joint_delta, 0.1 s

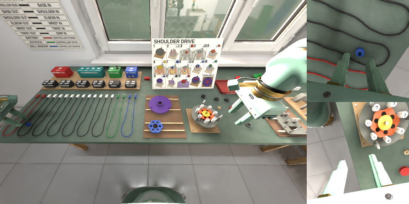R joints 140 71 -121 132 -112 102 -64, 406 -302 172, -1 0 -100, 100 0 -1, 40. L joints 95 79 -96 60 -109 88 -126, 459 661 41, 0 0 -100, -99 -15 0, 30. Torso joints 189. Base. Head 0 51. Camera 212 0 494, 63 0 -78, 0 -100 0

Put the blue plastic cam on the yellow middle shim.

L479494500496517475505500
